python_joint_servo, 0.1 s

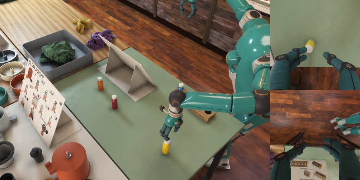R joints 117 86 -68 100 -68 107 76, 453 -313 331, -1 0 -100, -85 53 0, 43, tips 0 -31 145, 12 29 146, -12 29 146. L joints 92 100 -82 86 -75 79 -123, 462 529 139, -1 0 -100, -64 -76 1, 44, tips 0 31 145, 12 -30 146, -12 -30 146. Torso joints 431. Base. Camera 509 1200 1052, 13 -70 -70, -98 -19 1
right.servo_j([2.034, 1.506, -1.189, 1.750, -1.191, 1.870, 1.333])
right.gripper.move(0.043)
right.move_thumb(0.000, -0.031, 0.145)
right.move_index(0.012, 0.029, 0.146)
right.move_middle(-0.012, 0.029, 0.146)
left.servo_j([1.601, 1.737, -1.425, 1.508, -1.312, 1.379, -2.152])
left.gripper.move(0.044)
left.move_thumb(0.000, 0.031, 0.145)
left.move_index(0.012, -0.030, 0.146)
left.move_middle(-0.012, -0.030, 0.146)
torso.move(0.431)
base.move(0.000, 0.000, 0.000)

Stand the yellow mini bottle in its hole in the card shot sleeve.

right.servo_j([2.034, 1.507, -1.189, 1.751, -1.191, 1.870, 1.332])
right.gripper.move(0.044)
right.move_index(0.012, 0.030, 0.146)
right.move_middle(-0.012, 0.030, 0.146)
left.servo_j([1.583, 1.717, -1.423, 1.433, -1.312, 1.375, -2.209])
